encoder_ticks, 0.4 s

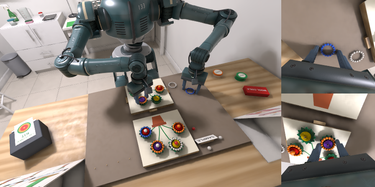R joints 77 21 -82 94 -102 94 46, 453 -41 67, 0 0 -100, 43 -90 0, 48. L joints 79 52 -92 106 -99 82 10, 438 230 30, -1 0 -100, -70 -71 0, 61. Torso joints 368. Base. Camera 875 -102 568, -67 9 -74, 23 97 -9
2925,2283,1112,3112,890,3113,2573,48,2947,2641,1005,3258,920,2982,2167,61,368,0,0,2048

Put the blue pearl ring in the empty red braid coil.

2922,2283,1110,3112,886,3109,2573,40,2945,2641,1004,3256,918,2980,2166,61,368,0,0,2048
